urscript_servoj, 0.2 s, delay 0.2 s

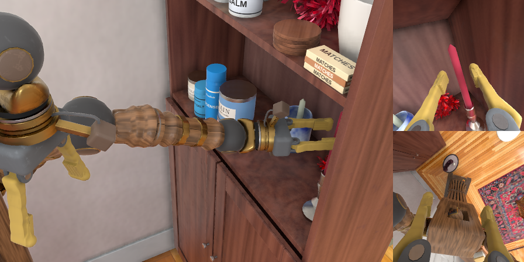R joints 149 -10 73 44 150 114 -122, 360 61 1315, 0 0 -100, 0 -100 0, 100. L joints 130 -7 -44 87 -7 40 -138, 684 500 1185, 93 38 1, 38 -93 0, 46. Torso joints 352. Camera 651 -195 1697, -28 74 -62, 94 35 0
servoj([2.6072, -0.1760, 1.2795, 0.7661, 2.6159, 1.9847, -2.1222]) # right
rq_move(0) # right
servoj([2.2645, -0.1184, -0.7746, 1.5177, -0.1154, 0.6965, -2.4076]) # left
rq_move(137) # left
set_torso([0.352])

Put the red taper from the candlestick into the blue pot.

servoj([2.2301, -0.0869, -0.7775, 1.4220, -0.1207, 0.6469, -2.3997]) # left
